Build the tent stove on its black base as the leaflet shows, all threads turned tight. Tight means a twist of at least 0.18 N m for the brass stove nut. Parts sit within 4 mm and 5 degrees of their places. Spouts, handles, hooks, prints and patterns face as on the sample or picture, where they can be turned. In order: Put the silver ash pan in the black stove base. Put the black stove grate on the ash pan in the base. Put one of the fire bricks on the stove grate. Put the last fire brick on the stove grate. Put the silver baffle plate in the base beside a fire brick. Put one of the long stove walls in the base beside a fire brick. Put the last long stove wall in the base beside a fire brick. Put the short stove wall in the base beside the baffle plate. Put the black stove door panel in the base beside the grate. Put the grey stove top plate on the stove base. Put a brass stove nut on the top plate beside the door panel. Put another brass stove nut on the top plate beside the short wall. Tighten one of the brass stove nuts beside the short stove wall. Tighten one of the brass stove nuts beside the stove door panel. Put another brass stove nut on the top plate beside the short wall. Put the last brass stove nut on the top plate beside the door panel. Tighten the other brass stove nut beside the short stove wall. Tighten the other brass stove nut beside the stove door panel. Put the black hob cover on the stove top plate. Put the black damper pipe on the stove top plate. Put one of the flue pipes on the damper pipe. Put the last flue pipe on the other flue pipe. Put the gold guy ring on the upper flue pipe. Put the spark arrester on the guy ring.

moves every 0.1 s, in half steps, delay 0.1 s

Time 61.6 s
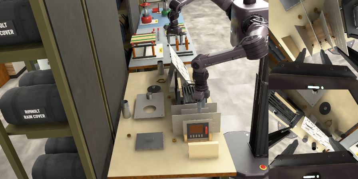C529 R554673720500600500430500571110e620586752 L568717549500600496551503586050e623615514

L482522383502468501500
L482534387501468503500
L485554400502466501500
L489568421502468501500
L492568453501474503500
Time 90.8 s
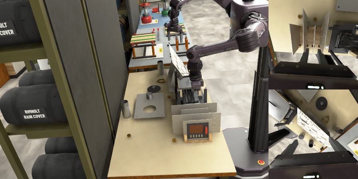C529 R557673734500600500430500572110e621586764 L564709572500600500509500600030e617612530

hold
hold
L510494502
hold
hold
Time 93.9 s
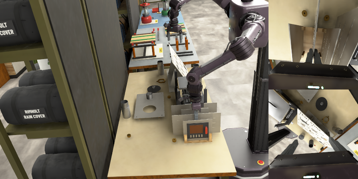C529 R556673733500600500430500572110e622586764 L561737560500600500506500600003e613621531

hold
L502474501
L502450501
L499430502
L501416503499502502500
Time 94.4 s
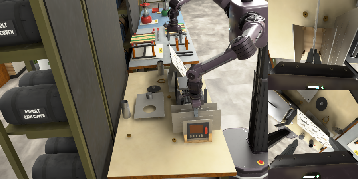C529 R556673733500600500430500572110e622586764 L561731560501600500506500600003e615620530

L498402504499512502500
L494394508500522500500
L482388516500530500500
L469384526502534501500
L452390540502536501500e457452527
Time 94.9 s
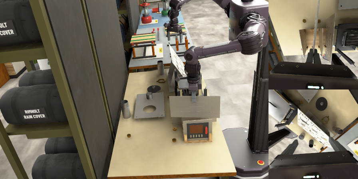C529 R556673733500600500430500572110e622586764 L558703562500600500525500597003e620614527

L441400550499536502500e438428547
L426414559499536502500e429424562
L419428565499536502500e424432578
L416440570499536502500e424448589
L420446576499536502500e429460596
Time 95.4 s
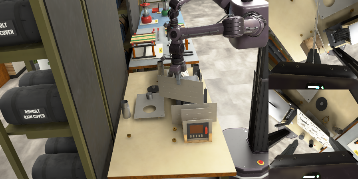C529 R556673733500600500430500572110e622585764 L539680577501600500557500582003e605597540

L431448587501536503500e439458604
L447446595501534503500e451458605
L472442603499534502500e464468596
L497442610499536502500e481462588
L522444608501536503500e494458572
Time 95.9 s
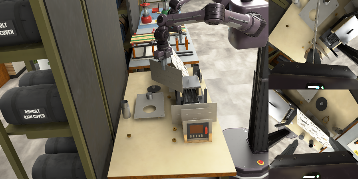C529 R556673733500600500430500572110e622586764 L524667603500600500582500558003e590586566

L542448604500534500500e503464558
L556458601500534500500e509462554
L562470597500536500500e509466548
L563498594500536500500e499486541
L559530589502536501500e489506539
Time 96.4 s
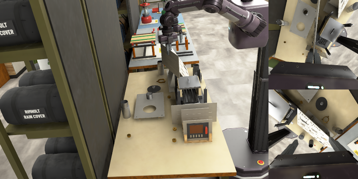C529 R556673733500600500430500572110e622586764 L536657632500600499597501526003e592574581

L545566566501534498500e475530531
L529586539501532498500
L514582517500526500500
L507562503500518500500
L505528498502510501500
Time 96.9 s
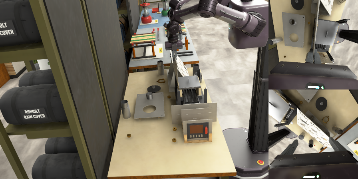C529 R556673733500600500430500572110e622585764 L544677646500600500600500496003e587581587

L506504496
L505494498500500500500
L503494497
hold
hold
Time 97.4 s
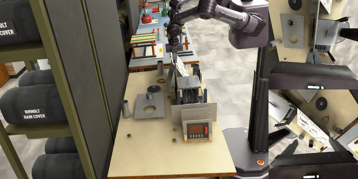C529 R556673734500600500430500572110e622585764 L545679646500600500600500493003e586583588

hold
L504494495
L505494493
hold
hold
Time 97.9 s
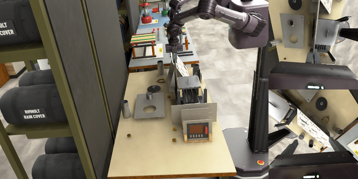C529 R556673733500600500430500572110e622585764 L545679646500600500600500494003e586583587

hold
L503500497
L503506497
L503516497
L503524497
L503526497
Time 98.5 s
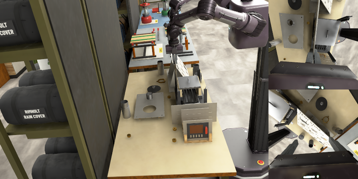C529 R556673733500600500430500572110e622585764 L545682646500600500600500494003e585584587

L503520497
L503508499
hold
hold
hold
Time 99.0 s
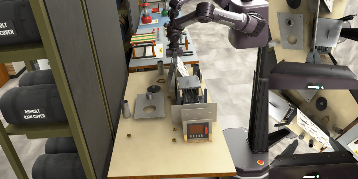C529 R556673734500600500430500572110e622585764 L545688646500600500600500493003e583588588

hold
hold
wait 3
L503514497
L503534497
L503550497e488528517
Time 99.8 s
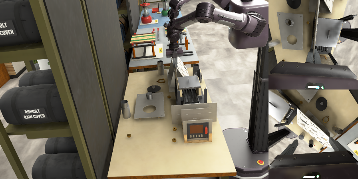C529 R556673733500600500430500572110e622585764 L545689646500600500600500493003e583588588

L502558496e487532520
L502560496e486538516
L504560495e487540518
L504562495e487548514
L504560495e487558510
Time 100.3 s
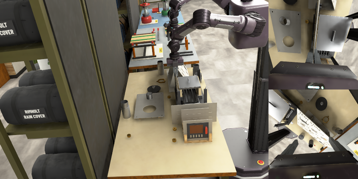C529 R556673734500600500430500572110e622586764 L545706646500600500600500493003e580598591

L503554497
L503546497
L503532497
L503520497e497526507
Le498520504
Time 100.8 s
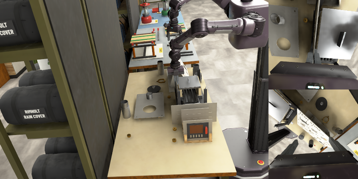C529 R556673733500600500430500572110e622586764 L545722646500600500600500494003e577609592

L502498496
hold
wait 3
L503500497500500500521
hold
hold
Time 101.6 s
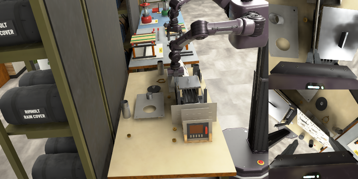C529 R556673733500600500430500572110e622585764 L545723646500600500600500494003e577612592

hold
hold
hold
hold
hold
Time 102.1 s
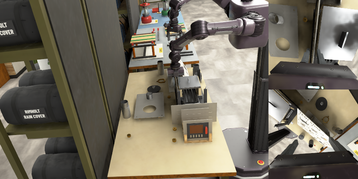C529 R556673733500600500430500572110e622585764 L545723646500600500600500494024e577612592

L503476497
L503454497500500500506
L502440495499494502500
L505438489500484500500
L517450462500460500500e509476456
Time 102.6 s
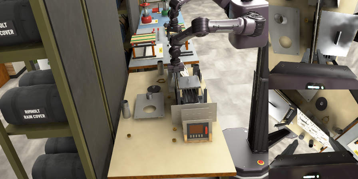C529 R556673733500600500430500572110e622585764 L545713645499600500600501497024e578607590

L529468430500434500500e514488423
L539486406500418500500e522500407
L542496394500410500500
L546500391501408498500
L546502396501408498500
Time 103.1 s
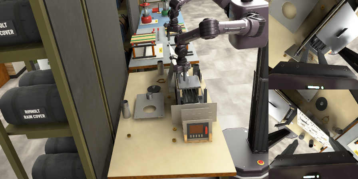C529 R556673733500600500430500572110e622586764 L554707623499600500578500563030e584604567

L545506399500412500500e553514414
L539512406500416500500
L530520432498432499500
L519528458498452499500
L509520480500474500500
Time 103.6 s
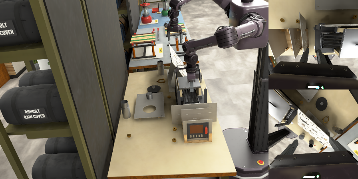C529 R556673733500600500430500572110e622586764 L564711600500600500514500599030e598609543

hold
hold
hold
hold
hold
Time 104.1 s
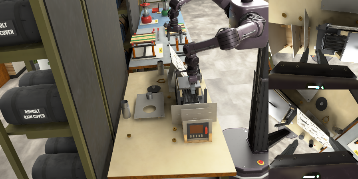C529 R556673733500600500430500572110e622586764 L564713598500600500506500600030e600611542

L502500501
L501500503
hold
hold
hold
L501518483
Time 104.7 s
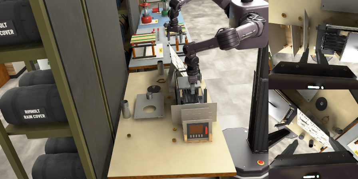C529 R556673733500600500430500572110e622586764 L564713599500600500507500600030e600611542

L498538466
L496552455
L498560451e510532487
L501564463e503534499
L502562481e491530509
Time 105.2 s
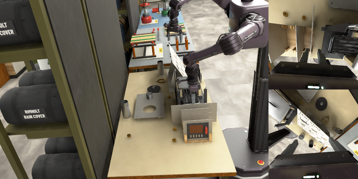C529 R556673733500600500430500572110e622586764 L563726589500600500506500600030e602616539

L501552494
L501538498
L502520501
L502504501500500500500
hold
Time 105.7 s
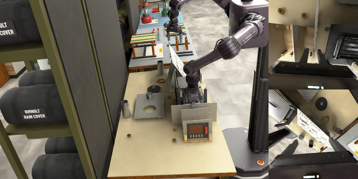C529 R556673733500600500430500572110e622585764 L563737587500600500507500600030e601622541

L503496499500500500470
hold
hold
hold
hold
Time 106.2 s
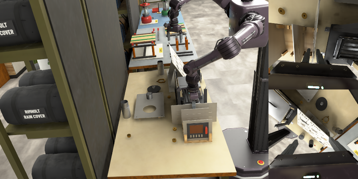C529 R556673733500600500430500572110e622585764 L563737587500600500507500600013e601622541

hold
hold
hold
L503476499
L503450499
L499430502
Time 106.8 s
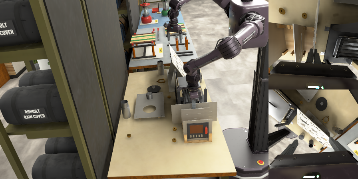C529 R556673733500600500430500572110e622585764 L563734587500600501507499600003e601622540

L502416501499502502500
L502402501499512502500e516458488
L501392503500526500500
L500382504500534500500
L499374506500538500500e516452494
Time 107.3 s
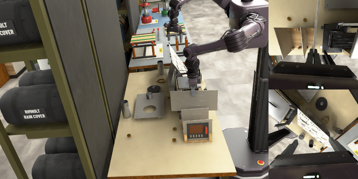C529 R556673733500600500430500572110e622586764 L563712587500600500517500599003e607612535

L500370509500540500500e512434503
L501370512499542502500e510422511
L500370515499542502500e514410517
L501372518502540501500e518402530
L499374526500540500500e518400539
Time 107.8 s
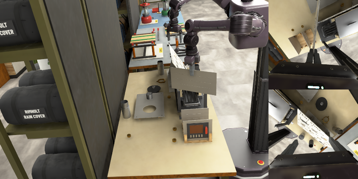C529 R556673733500600500430500572110e622585764 L563674590500600500556500583003e612594536

L497378536499540502500e514408548
L496402553499536502500e505418557
L497434571501534503500e493432565
L500484590500536500500e471460566
L507526602500538500500e451486566
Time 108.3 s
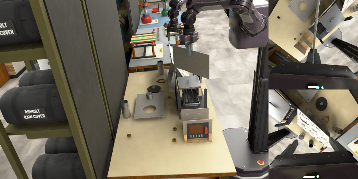C529 R556673733500600500430500572110e622585764 L562650604500600500582500557003e615571549

L526550604500540500500e444504558
L543552600502540501500
L566552588502540501500
L584552577500540500500
L590552564500538500500
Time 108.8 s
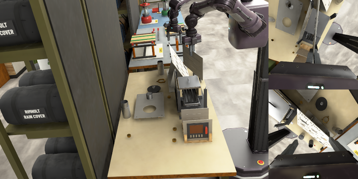C529 R556673733500600500430500572110e622586764 L573665631500600500598500522003e602570564

L585552555501536498500e468510553
L563550541501530498500e471512551
L539544526502522501500e475516537
L517524510502512501500e487510520
L507504499
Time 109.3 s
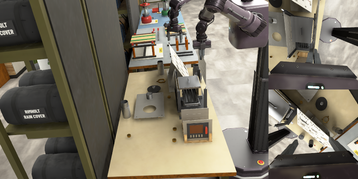C529 R556673734500600500430500572110e622586764 L590679644500600500600500494003e594573577

hold
hold
hold
hold
L502498496
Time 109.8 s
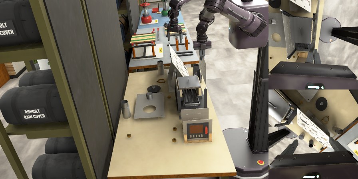C529 R556673733500600500430500572110e622586764 L590679643500600500600500493003e593574577

L502504495
L504516495
L503526497
L503528497
L503520499
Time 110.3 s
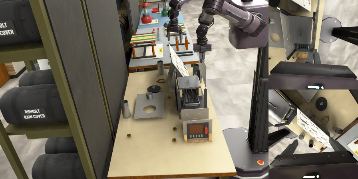C529 R556673733500600500430500572110e622586764 L590685643500600500600500494003e592576578

L503508499
hold
hold
hold
hold
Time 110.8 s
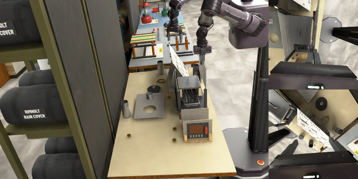C529 R556673733500600500430500572110e622586764 L590687643500600500600500493003e590578579

hold
L501516498
L503536497e486520518
L503550497e481528524
L503558499e477536523
L502560496e479540523
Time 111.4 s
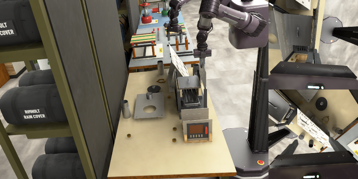C529 R556673733500600500430500572110e622586764 L590695643500600500600500493003e587582582

L503560497e480540522
L503560497e481546524
L503558497e482546521
L502552496e484552511
L502544496500500500500e486556496
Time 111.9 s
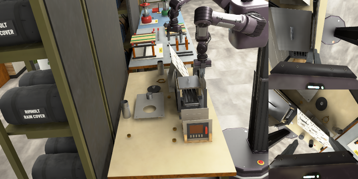C529 R556673733500600500430500572110e622585764 L590714643500600500600500493003e581594589

L503534497e490548493
L503522497e495534498
L502508496
hold
hold
